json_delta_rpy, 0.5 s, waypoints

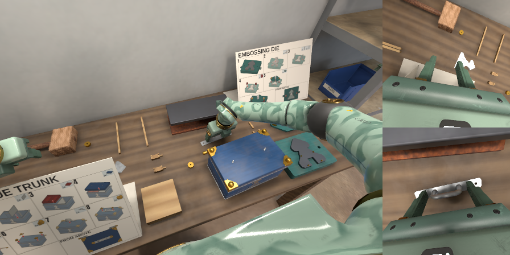R 509 -298 842, 20 2 -98, 7 -100 0, 87. L 475 312 1072, 49 5 -87, 10 -99 0, 44. Base. Camera 100 -26 1501, 58 -21 -78, -34 -94 0

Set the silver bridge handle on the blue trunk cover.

{"right": {"position": {"x": -0.1, "y": -0.1, "z": -0.1}, "rotation": {"roll": 0.0, "pitch": 0.1, "yaw": 0.0}, "grip": 0.50}, "left": {"position": {"x": 0.0, "y": 0.1, "z": -0.1}}, "base": {"forward": -0.1, "left": 0.1, "turn_left": 0.0}}
